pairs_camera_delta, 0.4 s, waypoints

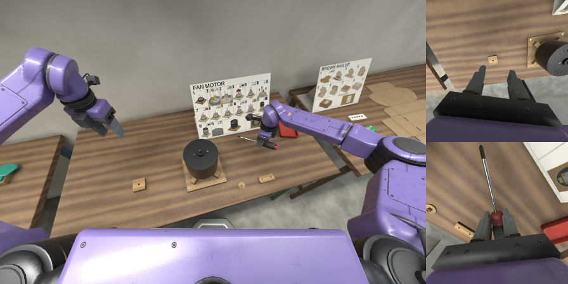R 234 0 747, 0 55 84, 36 -78 51, 27. L -334 -33 490, 0 54 84, 100 7 -5, 49. Base. Head 0 57. Camera 718, 0 -54 -84

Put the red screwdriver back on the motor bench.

R: position x=+30 y=+19 z=+64 rotation rx=+0.2 ry=-14.0 rz=-21.8 grip=-10 | L: position x=+0 y=+0 z=+0 rotation rx=+0.0 ry=+0.0 rz=+0.2 | base forward=+0 left=+0 turn_left=+0.0 | head pan=+0.0 tilt=-0.1
